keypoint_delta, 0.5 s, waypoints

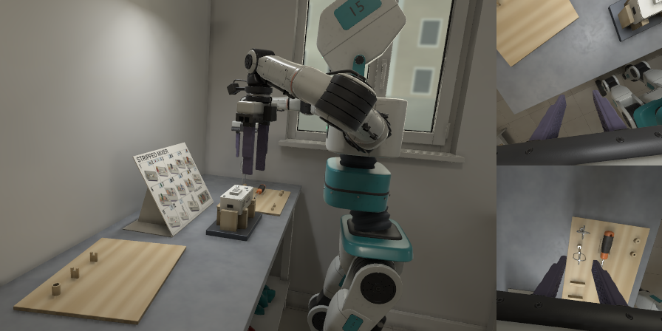R -4 290 1716, 0 100 0, 97 0 -24, 52. L 26 178 871, 0 100 1, 51 -1 86, 55. Base. Camera 486, 1 20 98, 100 -6 0

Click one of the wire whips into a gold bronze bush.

R500644500501501501501501499 L500500500 B500500500
